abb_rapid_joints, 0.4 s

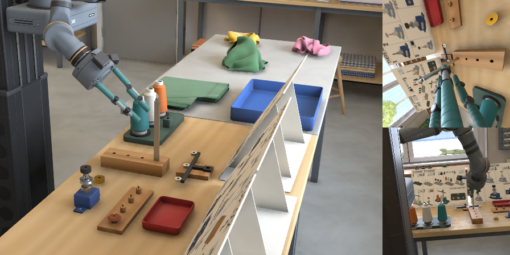R joints -7 84 64 92 67 57 -104, 535 -369 159, 77 1 -64, -55 -51 -66, 35. Torso joints 877. Base. Camera 1075 -1656 682, -27 89 -37, 95 30 3
MoveAbsJ [-7.1,83.8,64.4,91.7,66.8,57.3,-103.8], vmax, fine, tool0;
g_MoveTo 35.2;
Set_torso [877.2];
Set_base [0.0,0.0,0.0];

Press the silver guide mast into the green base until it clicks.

MoveAbsJ [-7.4,80.2,69.6,86.6,71.0,55.2,-103.3], vmax, fine, tool0;
Set_base [0.0,0.2,0.0];
